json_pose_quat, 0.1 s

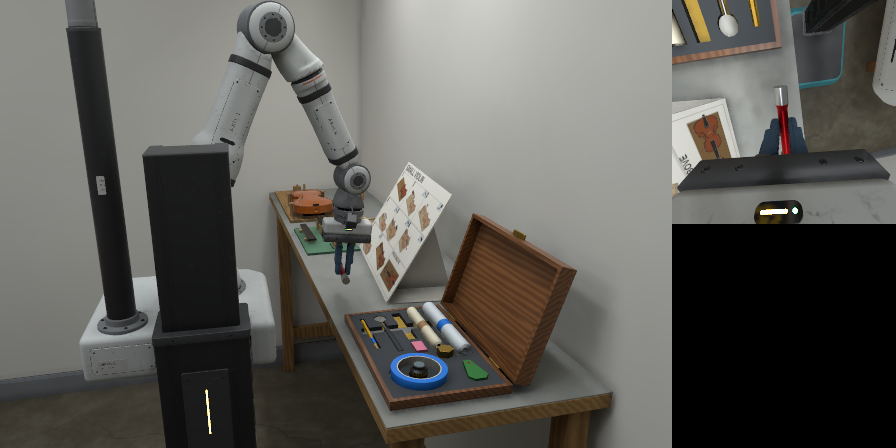R 144 -313 87, 1 10 -99, 4 99 11, 12. Base. Camera -1103 -70 582, 94 -17 -29, -18 -98 -1
{"arm": {"position": [0.144, -0.313, 0.087], "rotation": [0.003, 0.018, 0.998, 0.053], "gripper": 0.012}, "base": [0.000, 0.000, 0.000]}

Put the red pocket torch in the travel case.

{"arm": {"position": [0.109, -0.331, 0.109], "rotation": [0.003, 0.009, 0.999, 0.044], "gripper": 0.000}}
